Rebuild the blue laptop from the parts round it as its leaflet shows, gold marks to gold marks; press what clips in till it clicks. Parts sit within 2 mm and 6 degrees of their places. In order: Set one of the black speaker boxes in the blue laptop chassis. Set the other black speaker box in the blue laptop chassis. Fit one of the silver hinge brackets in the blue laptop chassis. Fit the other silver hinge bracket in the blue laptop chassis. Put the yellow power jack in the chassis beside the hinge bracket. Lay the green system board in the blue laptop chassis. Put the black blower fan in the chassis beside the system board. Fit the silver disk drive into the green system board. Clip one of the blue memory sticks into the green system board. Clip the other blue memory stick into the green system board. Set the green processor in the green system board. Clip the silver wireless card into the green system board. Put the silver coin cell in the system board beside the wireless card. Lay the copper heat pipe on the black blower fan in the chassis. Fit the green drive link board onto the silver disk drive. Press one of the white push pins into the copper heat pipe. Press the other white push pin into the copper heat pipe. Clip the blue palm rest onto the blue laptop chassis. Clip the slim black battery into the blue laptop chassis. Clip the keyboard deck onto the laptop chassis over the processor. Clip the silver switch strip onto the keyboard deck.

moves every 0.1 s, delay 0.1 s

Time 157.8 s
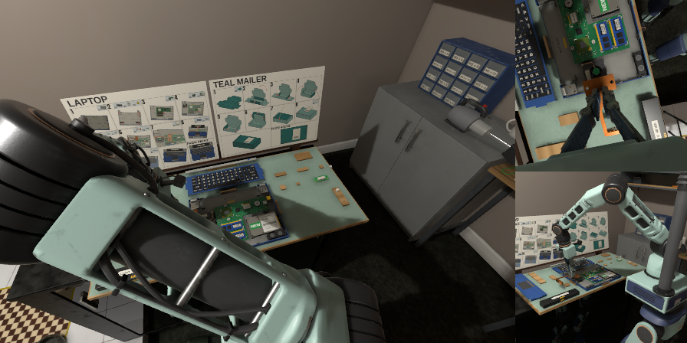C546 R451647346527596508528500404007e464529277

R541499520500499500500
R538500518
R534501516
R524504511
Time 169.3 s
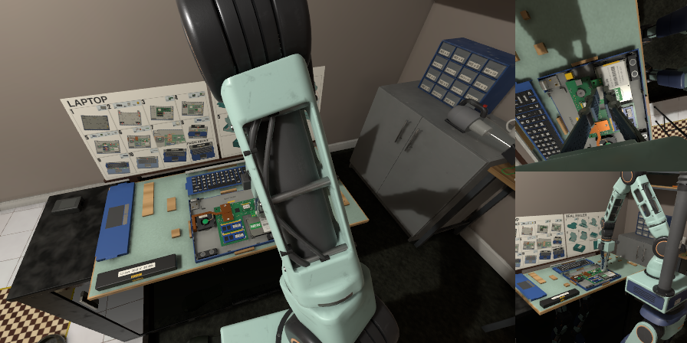C546 R507652356500600500528500404011e502512303

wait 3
R500503500
R500506500
R500507500
R500506500501500500500
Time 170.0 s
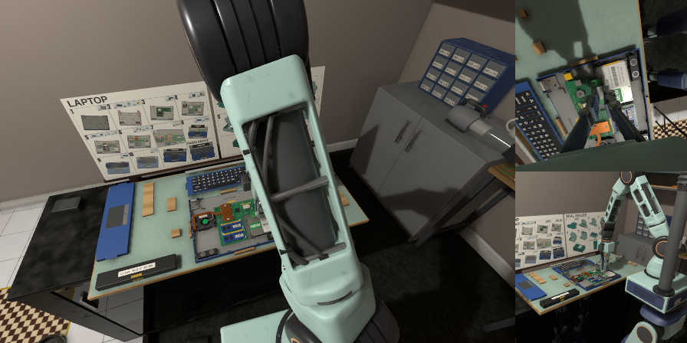C546 R507654356500600499528499404011e502512304

R500504500
R500503499
hold
R500501500
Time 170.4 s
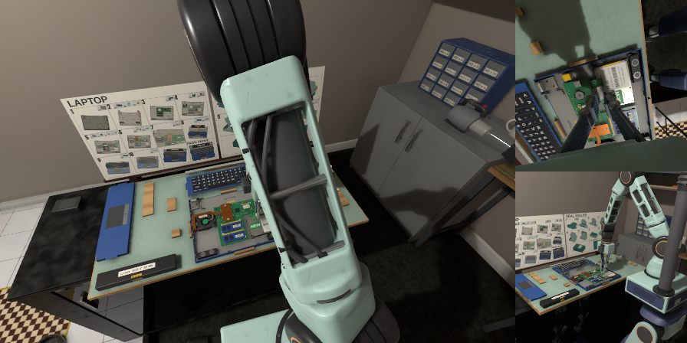C546 R507655356500600500528500404011e502513305

hold
hold
R500500500500500500511
hold
hold
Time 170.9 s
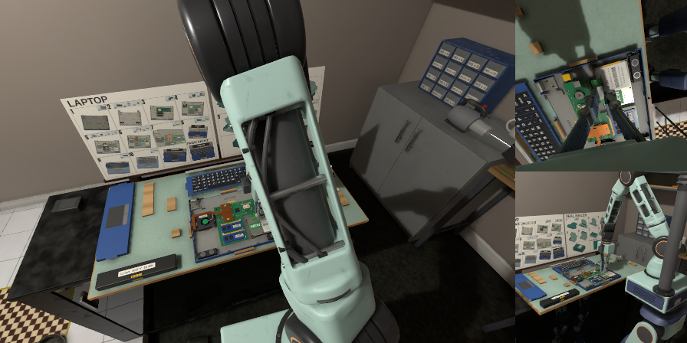C546 R507655356500600500528500404017e502513305

hold
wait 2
R500496500
R501491502
R509487507
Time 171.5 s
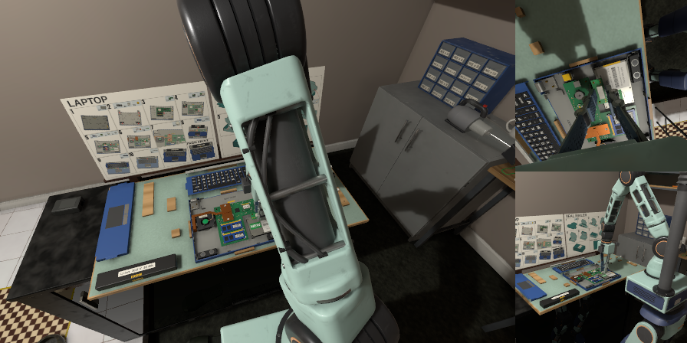C546 R507655356500600500528500404022e502513305

R518485514
R529488525500499500500
R537494531e509508519
R541498534499498500500
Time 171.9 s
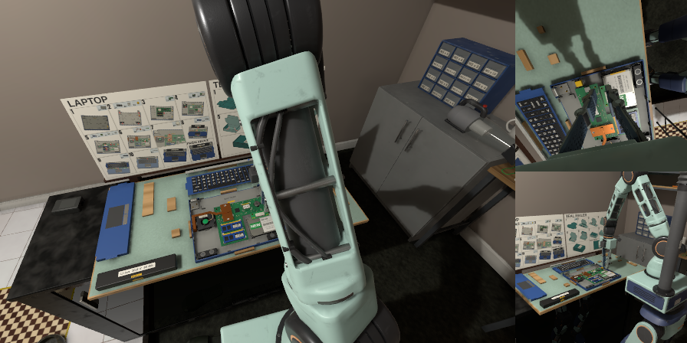C546 R514649362500600501529500404022e506512306

R541500534
R541500534500498500500
R541500534
R541500534501498499500
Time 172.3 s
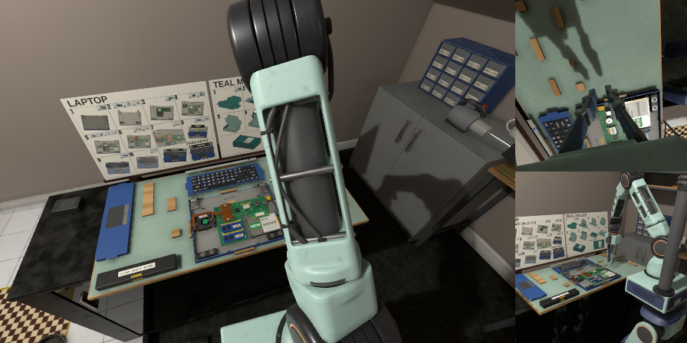C546 R532648377500600499531499405022e511518317

R541501534
R541500534501498500500
R541500534
R540500534501499500500
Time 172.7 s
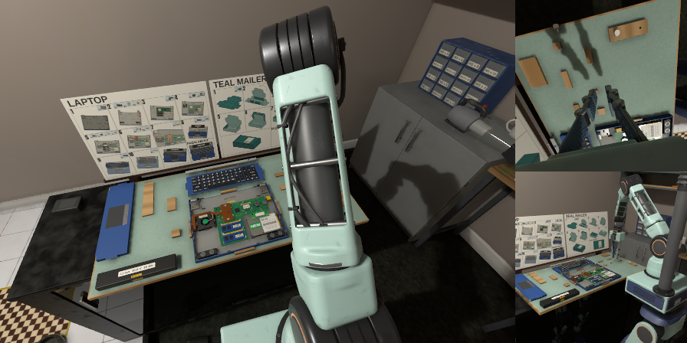C546 R550648392500600499534499406022e520526328

R541501534501498500500
R540501533
R540502532501499499500
R532505527
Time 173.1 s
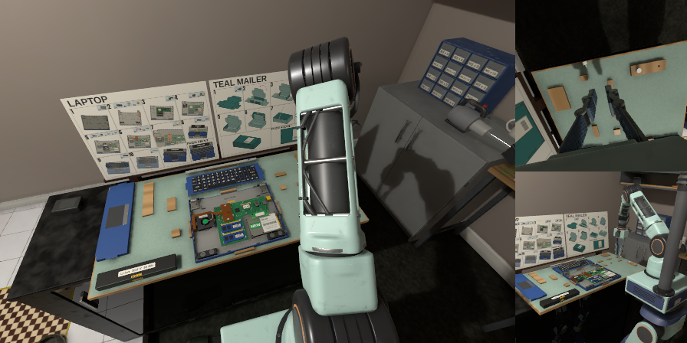C546 R568648406500600499536499407022e531537339

R524508520501499500500
R514510512
R506510506
R501507502
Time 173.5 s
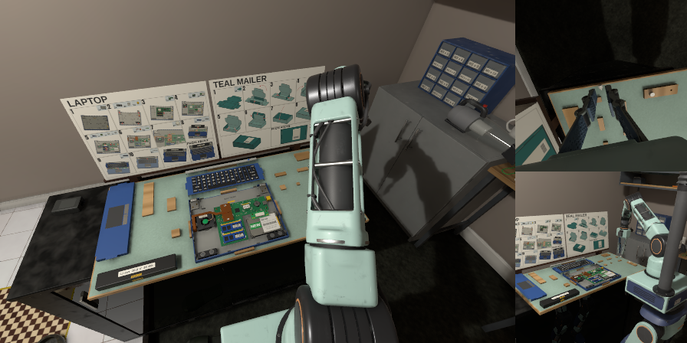C546 R579652415500600499537499407022e540548344

R500504500
hold
hold
hold
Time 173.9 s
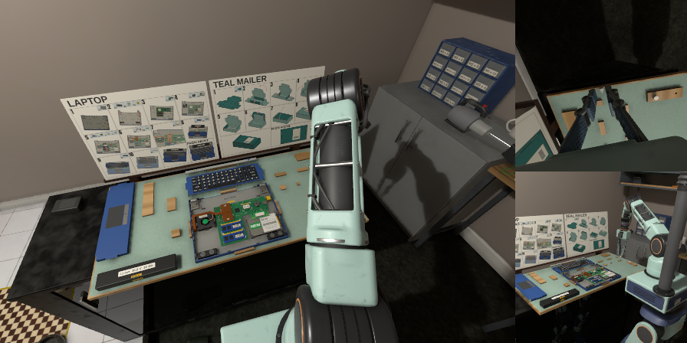C546 R579654416500600500537500407022e540549345

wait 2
R501504500
R501508500
R501510499
R500509500
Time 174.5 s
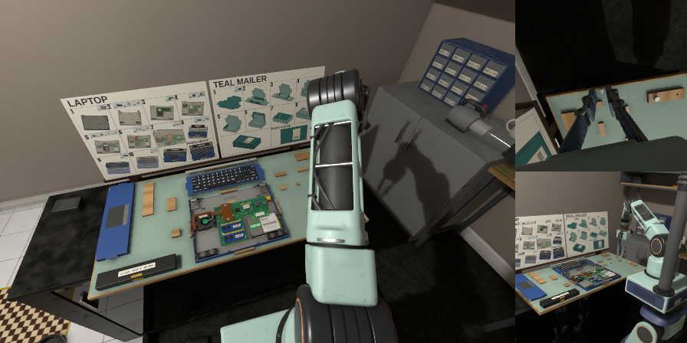C546 R579655416500600500537500407022e540550345

R500507500
R500505500
hold
R500501500
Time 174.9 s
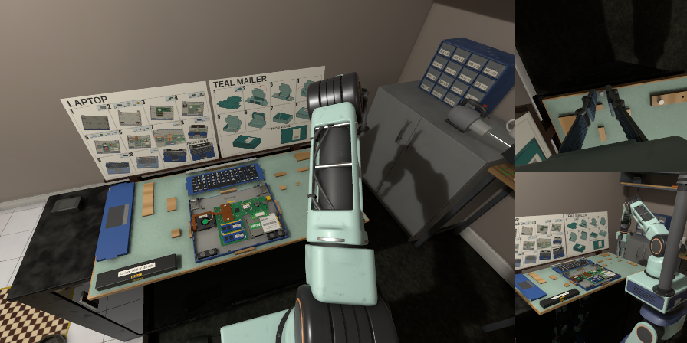C546 R579658416500600500537500407022e541552346

hold
hold
R500500500499500500485
hold
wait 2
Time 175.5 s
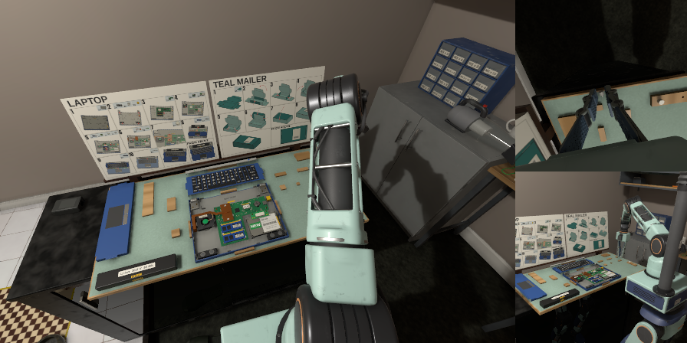C546 R579659416500600499537499407014e541552346

hold
hold
R500499500
R500496500
R498492498
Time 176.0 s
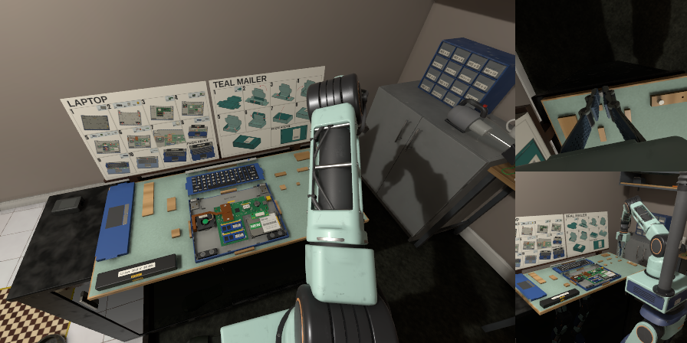C546 R579659416500600499537499407010e541552346

R490489492
R480488484
R469491475500501500500
R463496468500502500500
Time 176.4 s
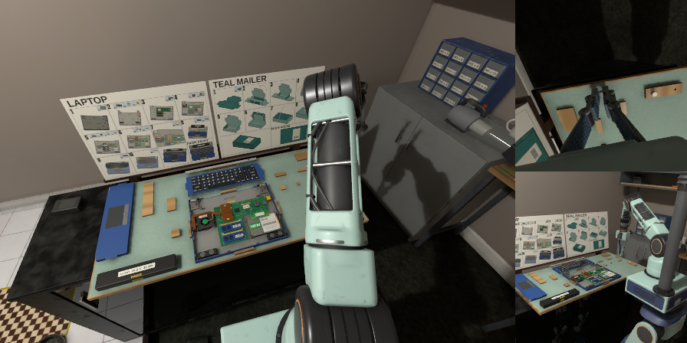C546 R575654412500600500537499407010e537546343

R459498465500503500500
R458499464500503500500
R459500464499503500500e471476479
R459500465499503500500
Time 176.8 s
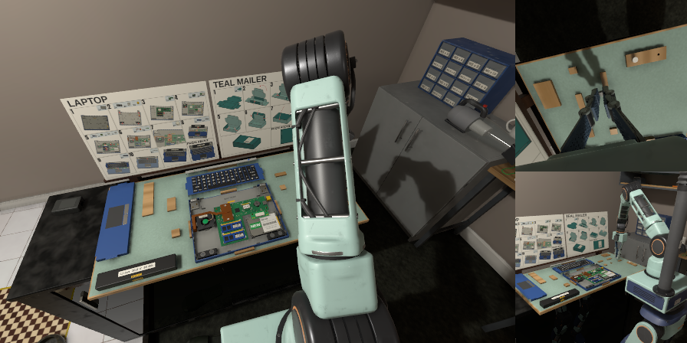C546 R558653398500600501533501406010e525531334

R459500465499503500500
R461500466499503500500
R467502472
R474504479
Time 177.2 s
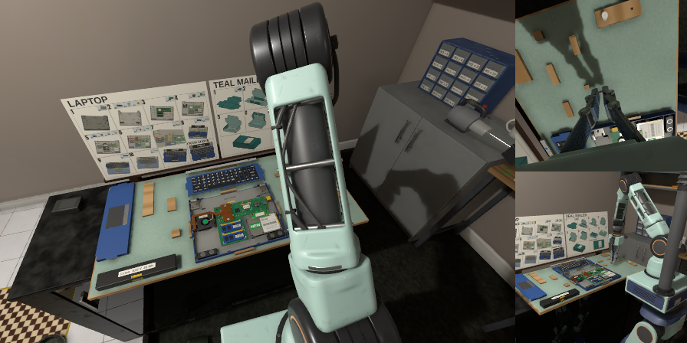C546 R541653382501600501529500404010e515523324

R484506487
R492507494
R497506498
R500504500
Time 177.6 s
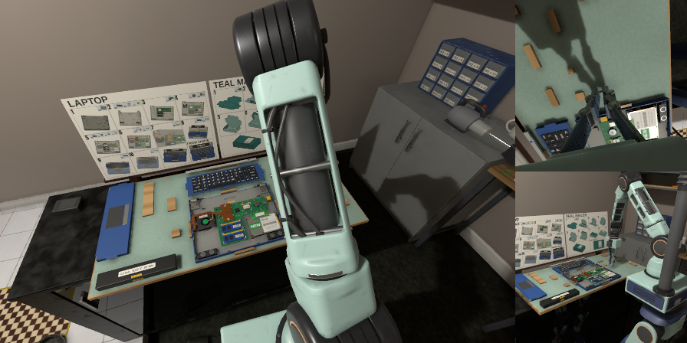C546 R533656376501600500529500404010e511521321

hold
hold
R500500500
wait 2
R500502500
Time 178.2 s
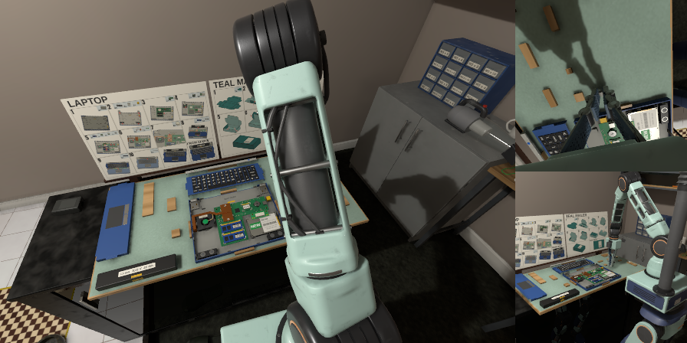C546 R533657376501600500529500404010e511521321

R500504500501501500500
R500505500
R500504499
hold
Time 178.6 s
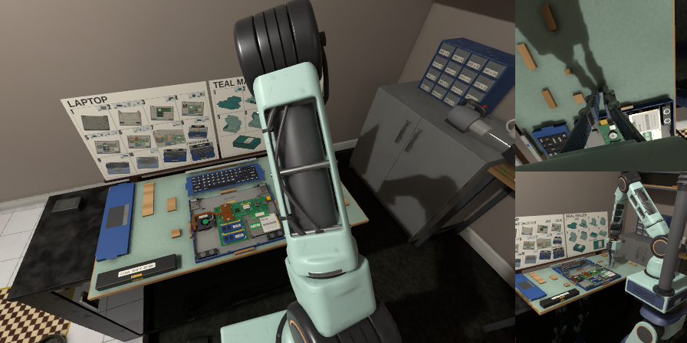C546 R533658376501600501528500404010e511522322

R500501500
hold
R500500500500500500511
hold
R500500500
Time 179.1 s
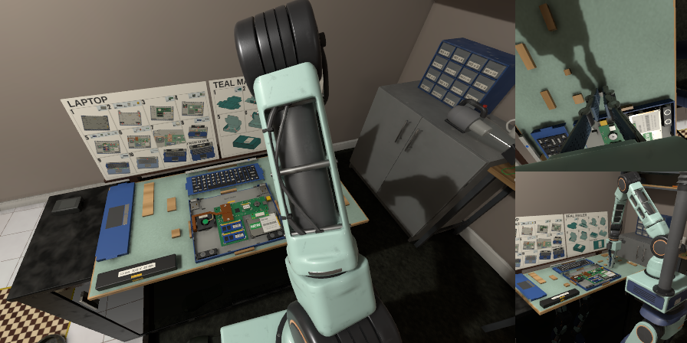C546 R533659376501600501528500404012e511522322

hold
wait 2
R500496500
R500491500499500501500
R500490501498500505500
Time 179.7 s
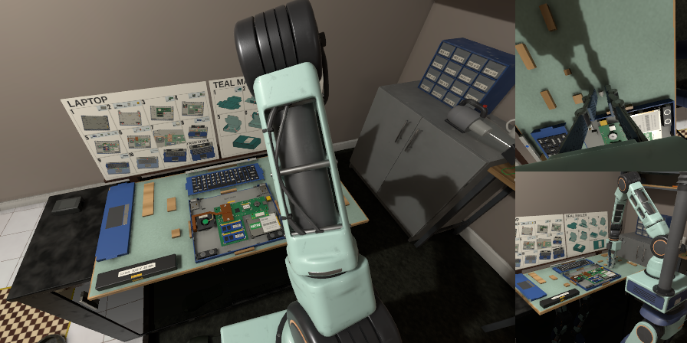C546 R533658376501600501528500404021e511522322

R502491501497500510500
R502494500496500515500
R501496500495500519500
R500498501494500520500
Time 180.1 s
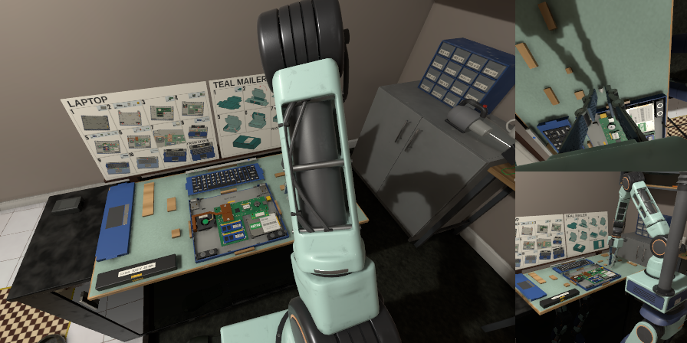C546 R533655376487599496528500404021e520521323

R501498501494500521500
R501498500494500522500
R502499500494500522500
R502499501494500521500
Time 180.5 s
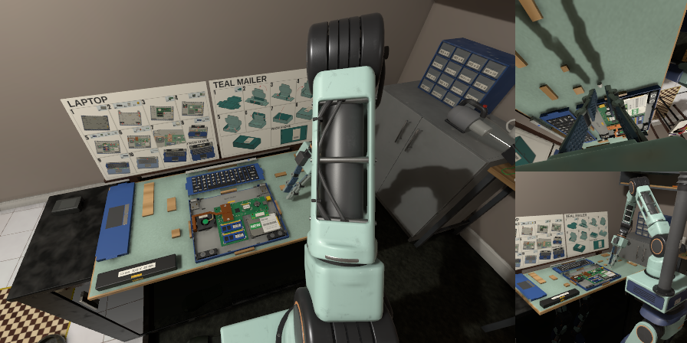C546 R533653376458590488528500404021e535527331

R501499501494500520500
R501499500495500521500
R502500500495500521500
R503500501494500521500
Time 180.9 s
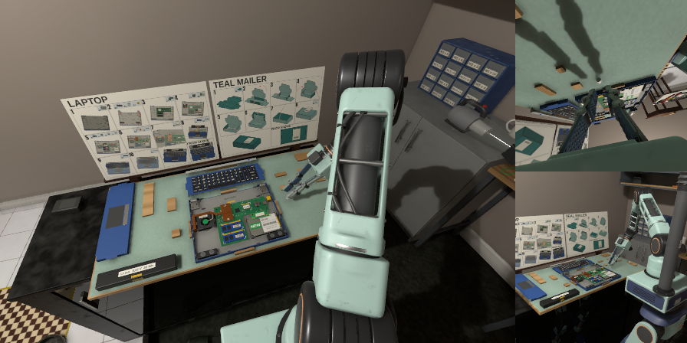C546 R534653376432571480528500404021e550540338

R501499501494500520500
R501499500495501517500
R502500500496501513500
R503503501498500509500
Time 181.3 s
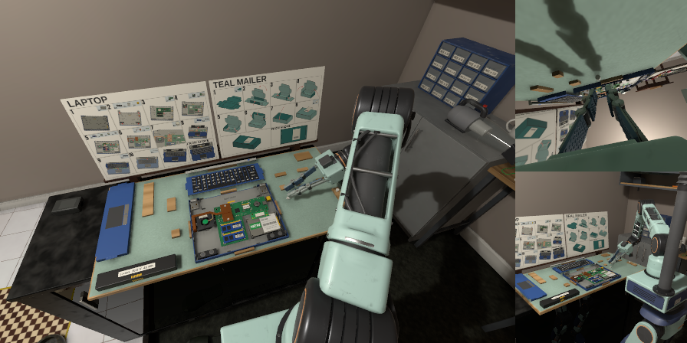C546 R535653376415547475528500404021e562556342

R503505502499500504500
R502504501
R500503500
hold
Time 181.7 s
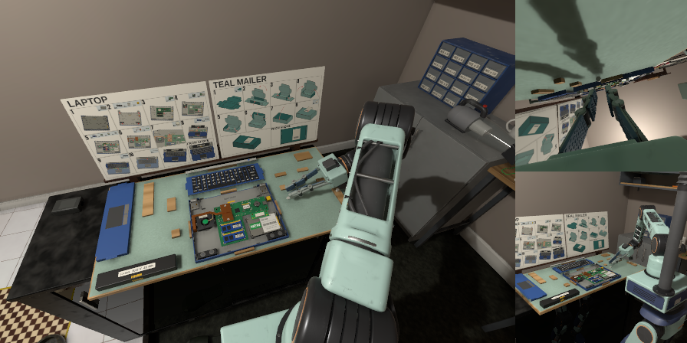C546 R536654377412539474528500404021e566563343

hold
hold
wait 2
R500504499
R500508498
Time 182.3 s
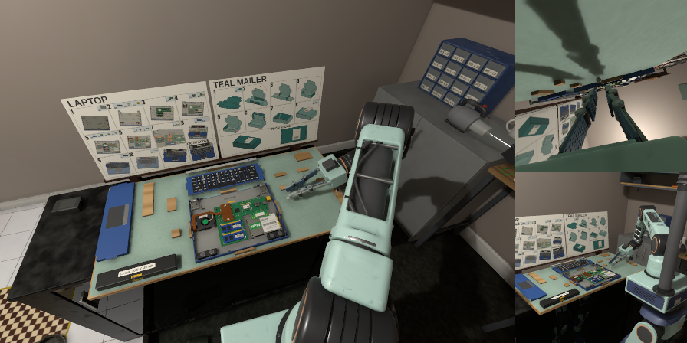C546 R536654377412539474528500404021e566563343

R500510499
R501509500
R500507500
R500505500
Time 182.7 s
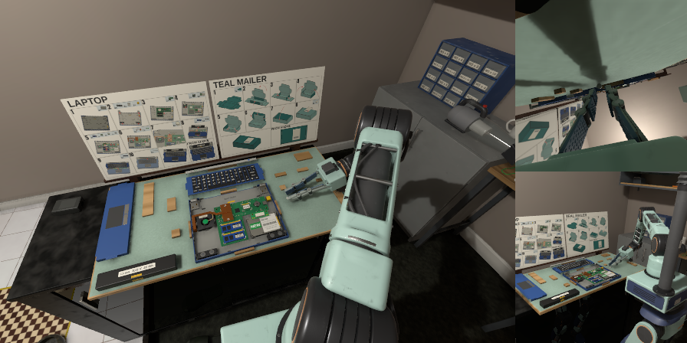C546 R536658377412539474528500404021e567566344

hold
hold
hold
R500500500500500500486
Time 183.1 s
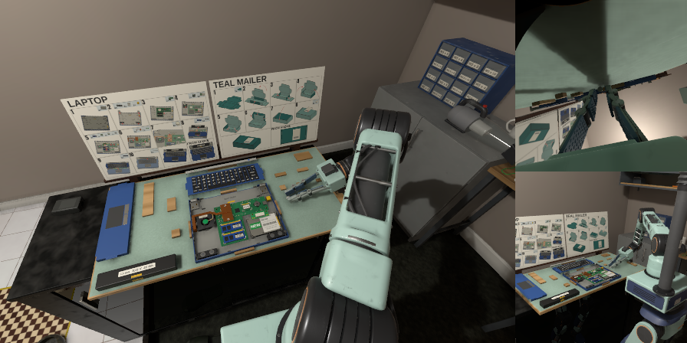C546 R536659377412539474528500404021e567567344

hold
hold
hold
hold
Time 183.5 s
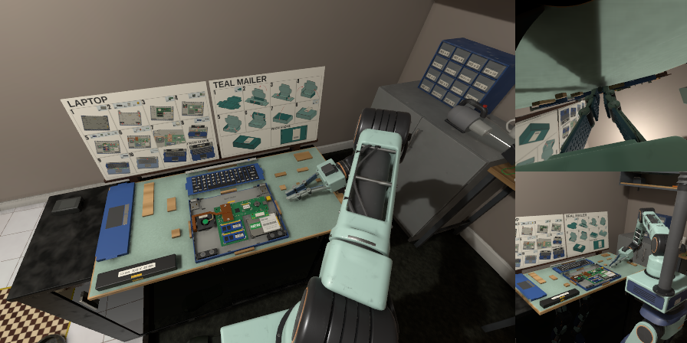C546 R536659377412539474528500404010e567567344

hold
R500498500
R500493500
R496487498500499499500
R490481494501497497500e485475498
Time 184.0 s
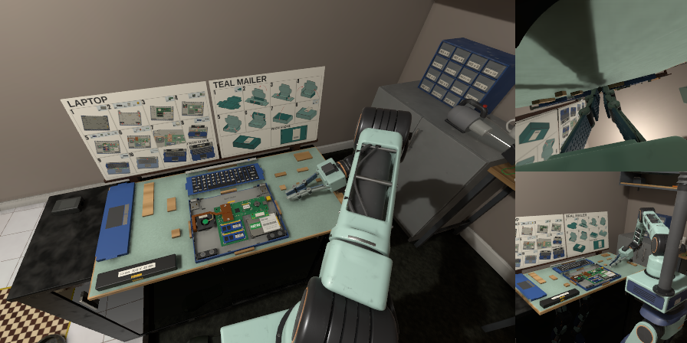C546 R536658377412539474528500404010e567566344

R485479492503493492500
R480483489505487487500
R478490488507483483500
R478494488508482482500
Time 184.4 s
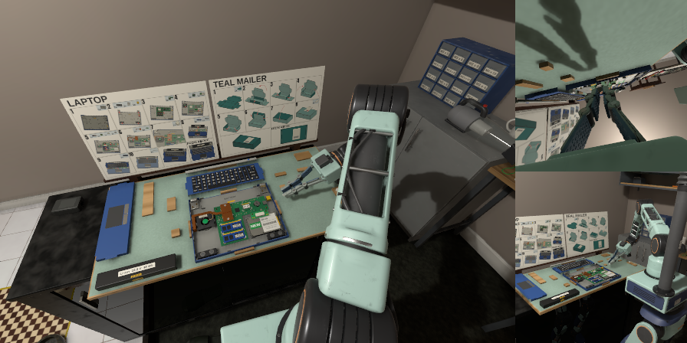C546 R530650373420550468538500407010e557552343

R480496488510483482500
R481498489511483483500
R480499489512483484500
R480499490512483485500
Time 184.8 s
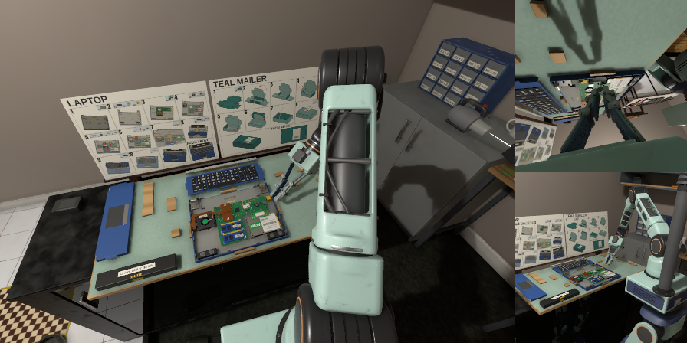C546 R521648368446574460560500420010e538535337

R480499489514483486500
R480500489515483487500
R480500490515483488500
R480500490516483489500
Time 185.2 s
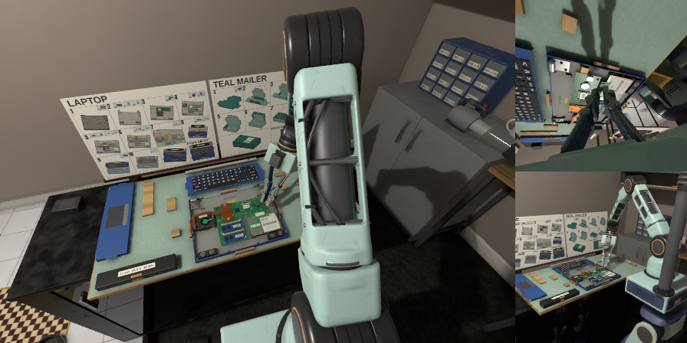C546 R512648363473590467579500438010e523522325

R480500490517483490500
R479500490518483491500
R479500490518484492500
R479500490518484493500
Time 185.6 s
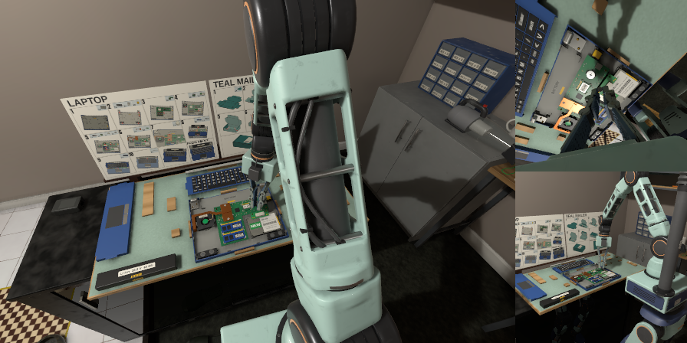C546 R503648359494599487592500461010e513513311

R479499490519483494500
R479500491520483496500
R479500491519484497500
R479500491517485498500
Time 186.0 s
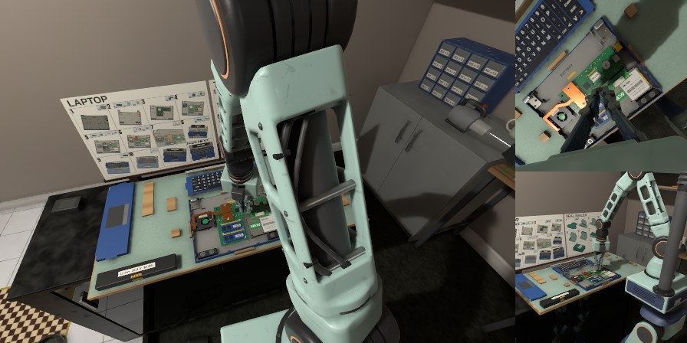C546 R494648355503599516599500485010e506507296

R478501490515487500500
R478504489512490500500
R480507490508493500500
R486509494504496500500
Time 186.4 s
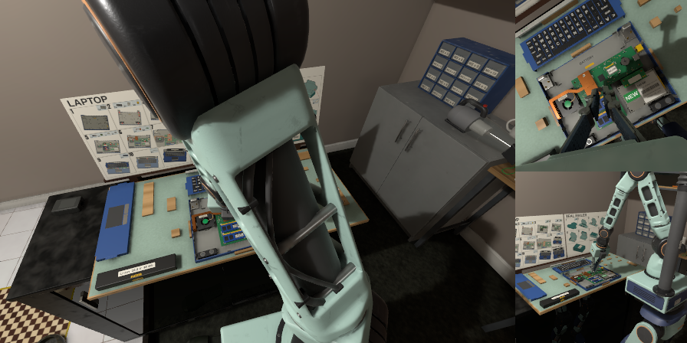C546 R485649350498593538600500504010e495507283

R494509497
R498506499
hold
R500501500
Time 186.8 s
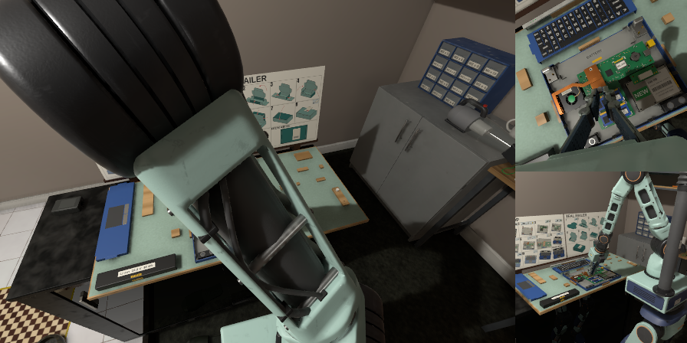C546 R481652348497591541600500508010e488510281

hold
hold
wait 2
R499502500
R499504499
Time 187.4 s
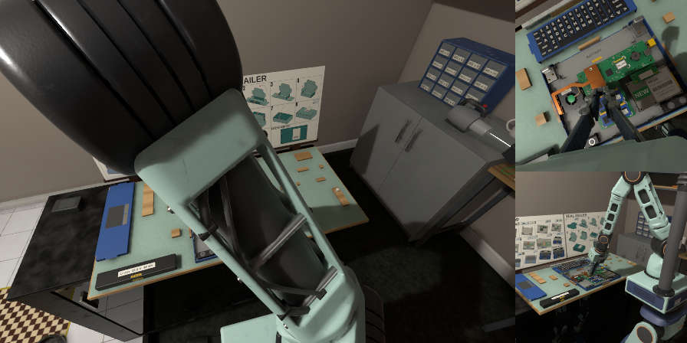C546 R481653348497591541600500508010e488510281

R499504499
R500504500
R500503500
R500502500
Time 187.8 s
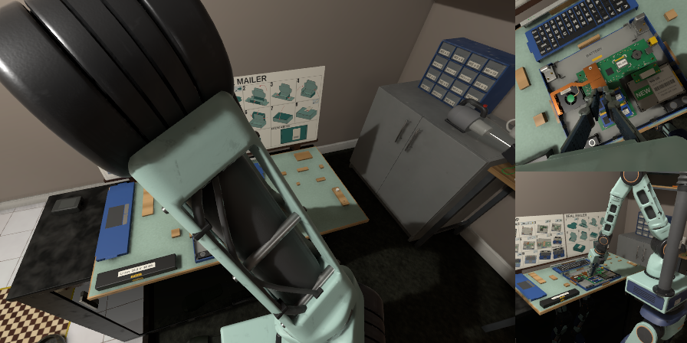C546 R481654348497591541600500508010e487511282

hold
hold
hold
R500501500500500500510
hold
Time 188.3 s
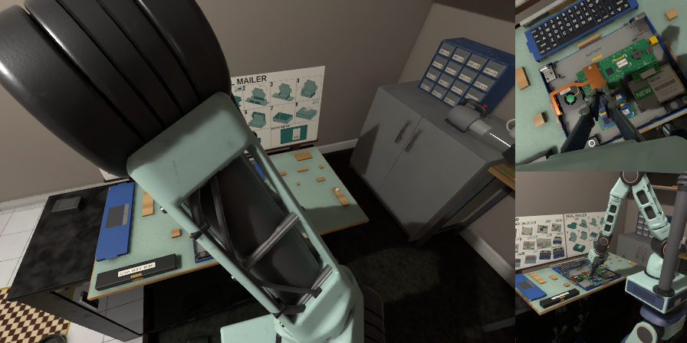C546 R481655348497591541600500508010e486511282

hold
hold
hold
hold
R500496501
